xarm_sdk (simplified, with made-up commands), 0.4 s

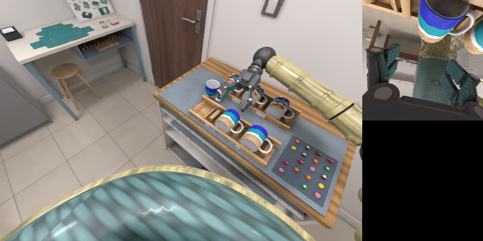R 614 79 973, -82 16 -55, -23 -97 5, 91. Base. Camera 114 37 1440, 52 31 -80, 52 -86 0
arm.set_servo_cartesian([614.4, 79.3, 973.0, 174.5, 56.4, -18.0])
arm.set_gripper_position(689)
base.move(0.0, 0.0, 0.0)

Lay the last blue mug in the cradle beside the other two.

arm.set_servo_cartesian([662.2, 144.1, 987.7, 174.1, 26.9, -20.1])
arm.set_gripper_position(718)
base.move(-0.1, 0.0, 0.0)
